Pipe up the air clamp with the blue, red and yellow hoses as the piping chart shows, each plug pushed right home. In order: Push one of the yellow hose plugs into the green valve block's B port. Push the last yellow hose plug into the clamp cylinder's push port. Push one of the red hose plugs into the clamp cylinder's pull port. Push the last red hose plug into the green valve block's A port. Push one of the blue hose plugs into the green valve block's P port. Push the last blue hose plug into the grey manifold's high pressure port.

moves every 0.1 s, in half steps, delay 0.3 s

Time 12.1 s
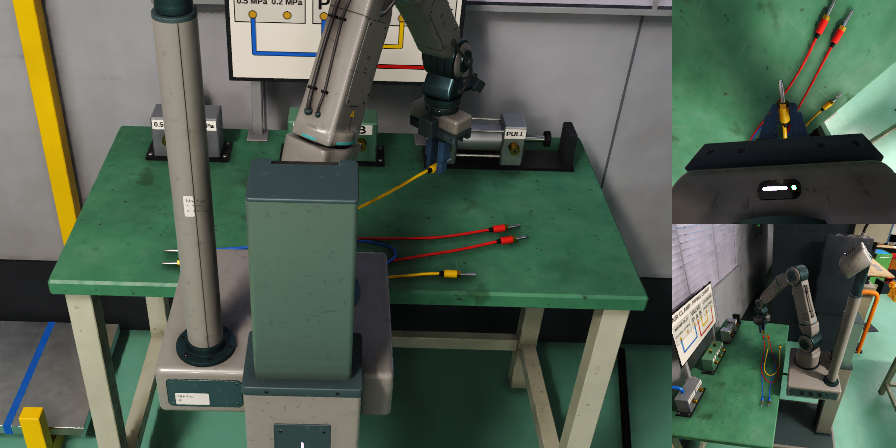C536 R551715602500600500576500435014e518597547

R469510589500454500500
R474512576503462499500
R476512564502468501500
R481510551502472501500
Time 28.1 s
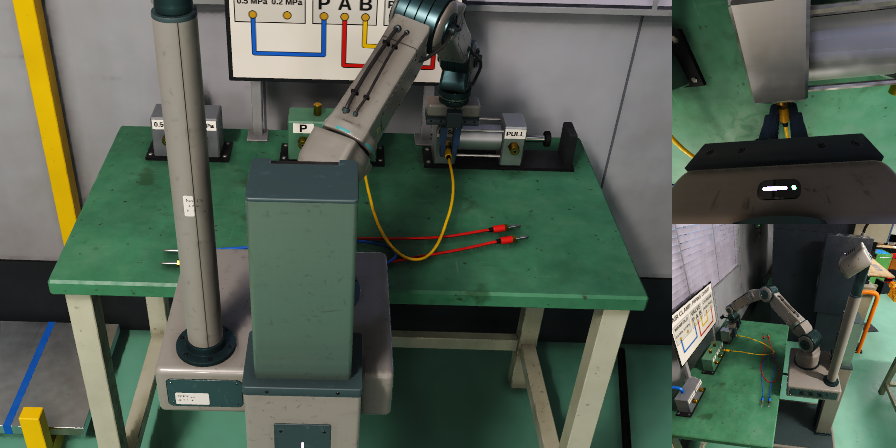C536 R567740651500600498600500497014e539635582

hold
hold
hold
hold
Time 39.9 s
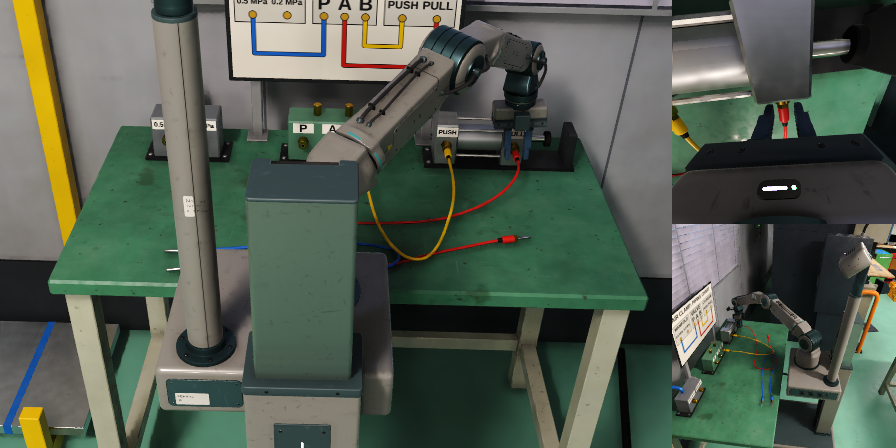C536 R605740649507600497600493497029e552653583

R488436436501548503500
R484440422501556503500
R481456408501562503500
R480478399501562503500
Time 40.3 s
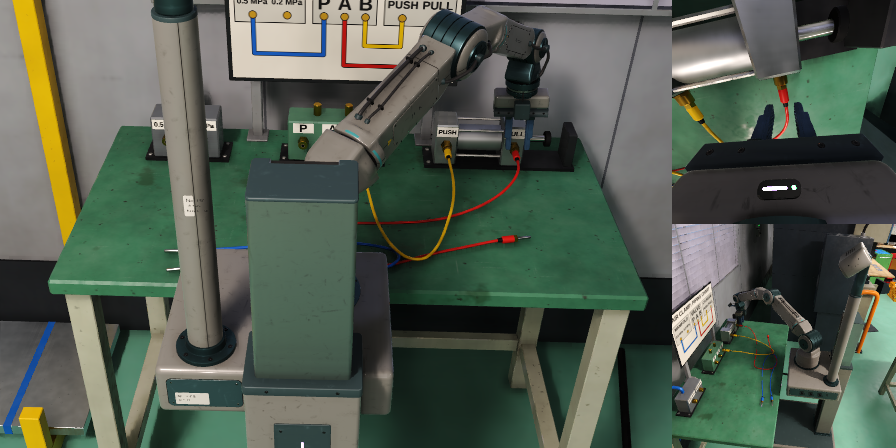C536 R604730644506600497598494483029e552643578

R478498394501562503500
R477510389503562503500
R476520393504562501500
R477530400502560501500
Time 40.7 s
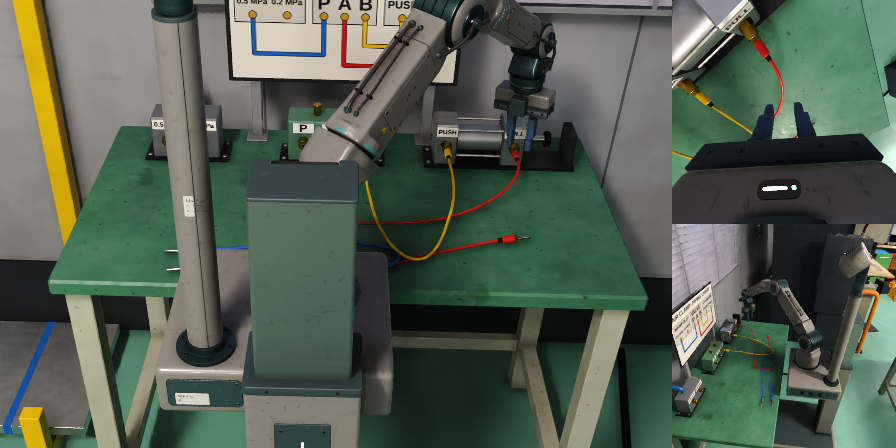C536 R599721623503600497579496439029e545621565

R482538416502554501500
R485540431502548501500
R488538446502538501500
R491534460502530501500
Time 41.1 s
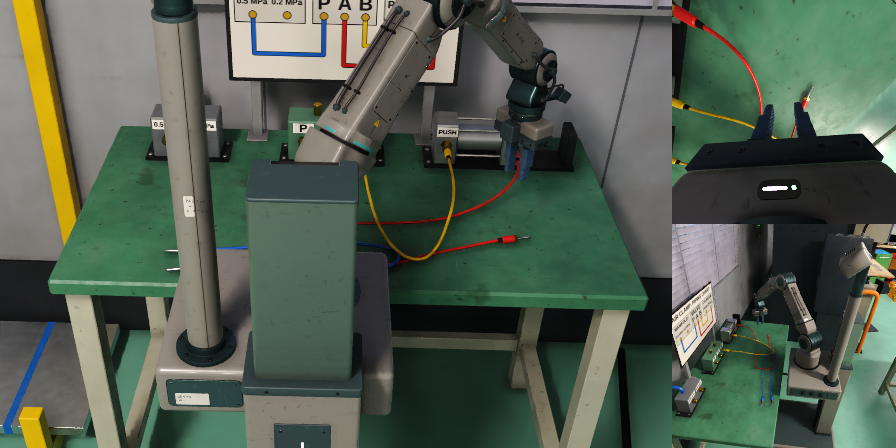C536 R594726602501600498545498411029e541612557

R495526473500520500500
R495518483500512500500
R496508492500506500500
hold
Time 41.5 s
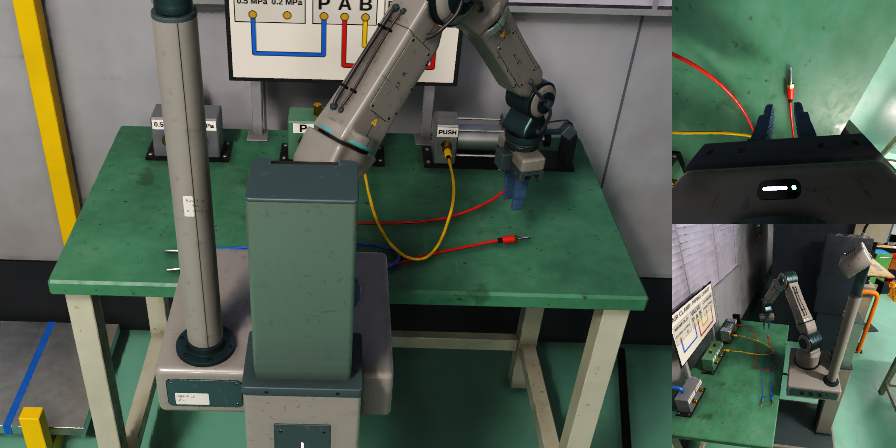C536 R592733592500600500522500403029e541612555

hold
hold
hold
R503518499
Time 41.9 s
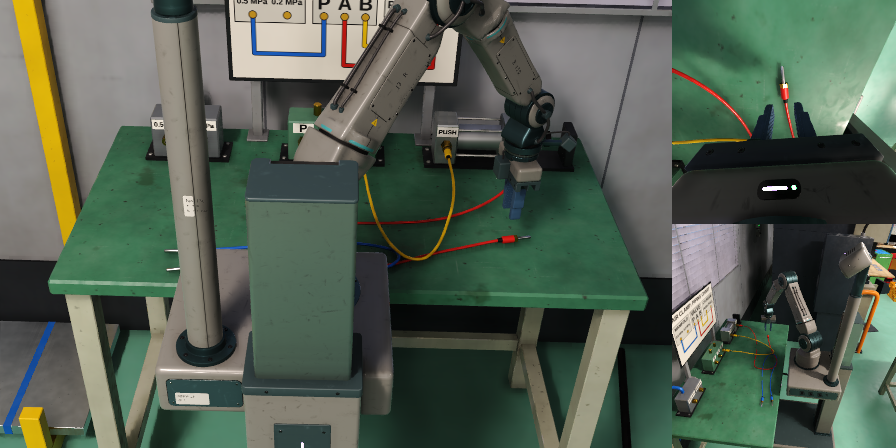C536 R592735589500600500516500401029e542612555

R507536498
R509552499
R507558498
R503554499
R502546501
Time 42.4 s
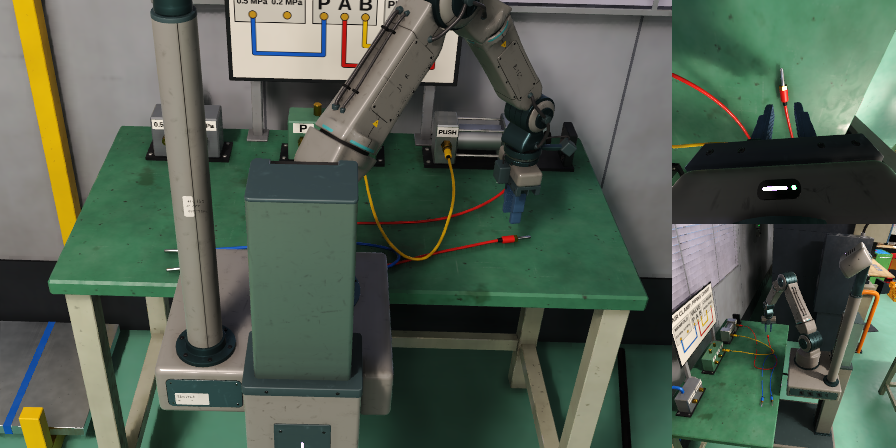C536 R593740589500600500517500401029e545616558

R500532500500498500500
R500522500
hold
hold
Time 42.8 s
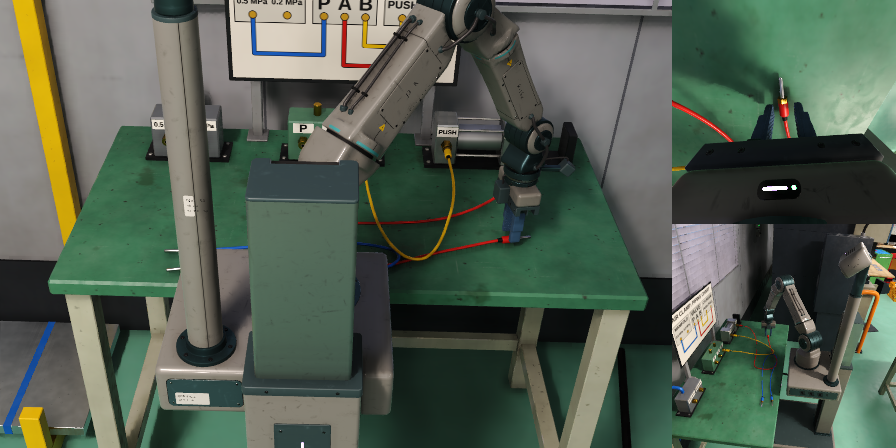C536 R593750589500600500516500401029e549621560

hold
R498500499500500500471
hold
R500500500
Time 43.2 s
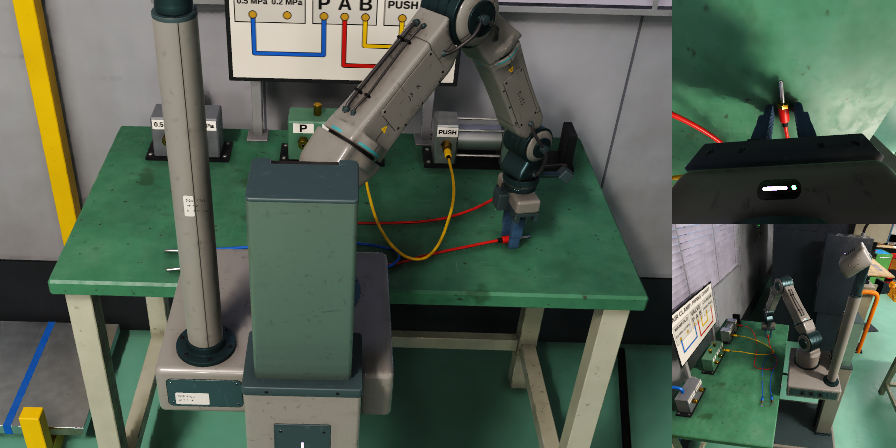C536 R593753589500600500517500401029e550623561

hold
hold
hold
R500482500500496500500
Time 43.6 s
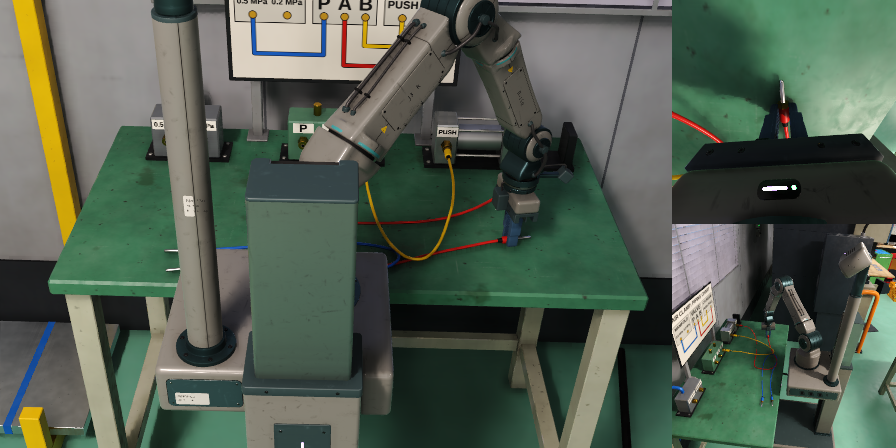C536 R593753589500600500517500401014e550622561

R500460500500490500500
R495434502500484500500
R489418507499478502500
R480406514499470502500
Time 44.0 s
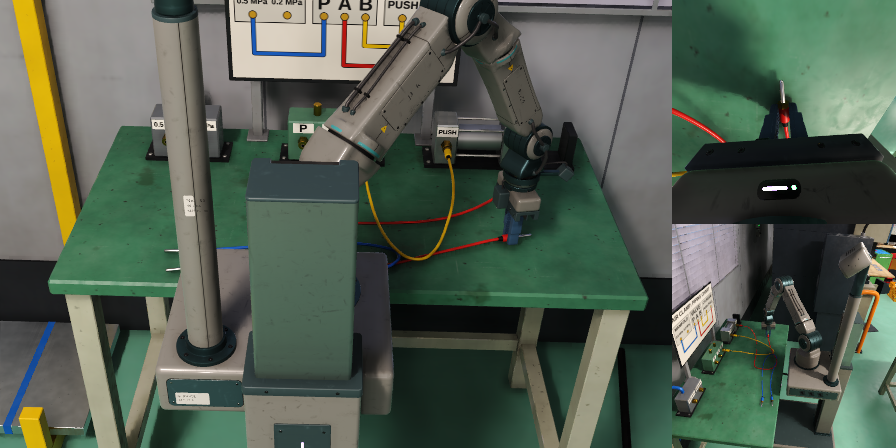C536 R593751589500600500519500402014e550622561

R468404522499464502500
R449412534500458500500
R432428545499456502500
R416454554499456502500
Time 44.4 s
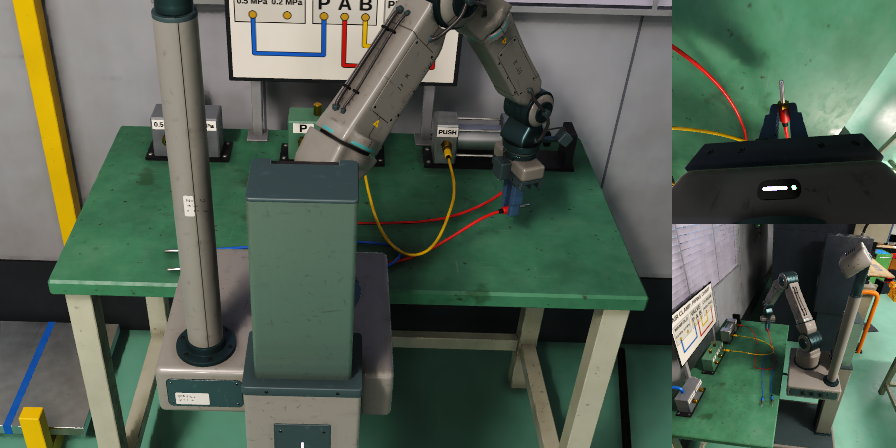C536 R590733591500600500537500407014e543612555

R407478561499458502500e466486506
R400494568499458502500e471494515
R400500569499458502500e473500522
R400500568500458500500e471502526
